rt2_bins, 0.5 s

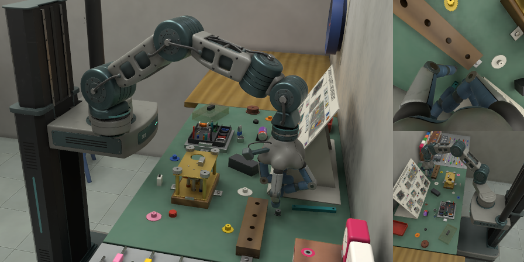R 611 -257 45, 0 0 -100, 7 100 0, 28, tips 0 -22 157, -23 0 98, 0 24 157, -21 0 124. Base. Camera 650 -1205 617, -23 89 -40, 97 26 2

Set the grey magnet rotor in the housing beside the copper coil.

0 133 123 123 128 128 128 211 128 128 128 128 128 128 128 128 128 128 128 128 128 128 128
